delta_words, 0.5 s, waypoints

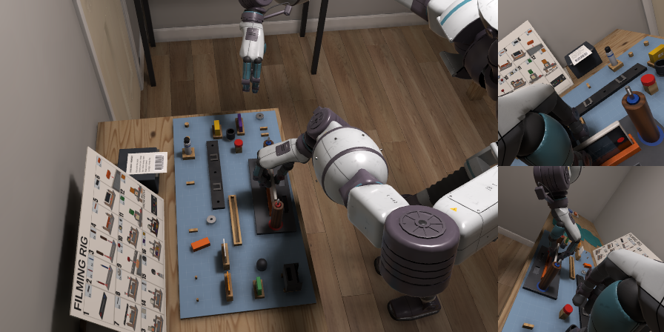R 25 982 1066, -4 98 -21, -16 -21 -96, 32, tips 21 31 154, 33 84 155, 9 84 154. L 79 1079 780, -4 100 -2, 100 4 8, 2, tips 22 -46 153, 34 -69 154, 10 -68 154. Base. Camera 1167, 1 79 61, 100 -1 0

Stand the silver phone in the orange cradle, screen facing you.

R right 0 open 1t500499500m500499500 L down 2 close 2t502479492i498509496m499511495 B500500500
